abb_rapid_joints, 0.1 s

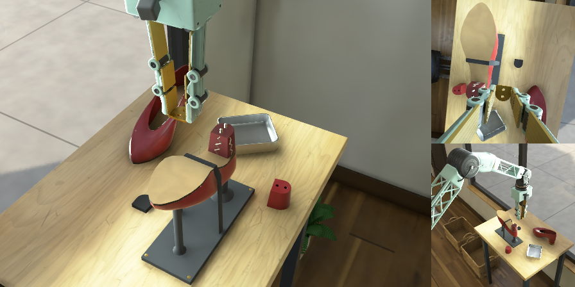R joints -5 49 75 0 57 95, 952 87 1015, -2 0 -100, 100 0 -2, 34. Torso joints 161. Camera 591 616 1493, 36 -65 -67, -87 -49 1
MoveAbsJ [-5.4,49.1,75.2,-0.1,57.1,95.3], vmax, fine, tool0;
g_MoveTo 34.5;
Set_torso [161.3];

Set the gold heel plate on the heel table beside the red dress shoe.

MoveAbsJ [-5.7,53.0,72.4,-0.1,54.6,95.5], vmax, fine, tool0;
g_MoveTo 25.0;
